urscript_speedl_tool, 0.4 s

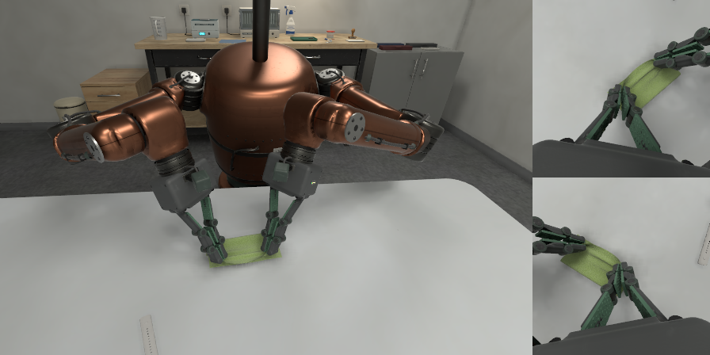R -93 425 386, 33 92 -20, -53 0 -85, 2. L 15 427 411, -25 92 -31, -77 1 63, 4. Camera 1201, 1 54 84, 100 -1 0

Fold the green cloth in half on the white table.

speedl(in_tool([0.000, -0.002, -0.002, 0.00, 0.00, 0.00]), a=5) # right
rq_move(218) # right
speedl(in_tool([0.000, 0.000, 0.000, 0.00, 0.00, 0.00]), a=5) # left
rq_move(203) # left
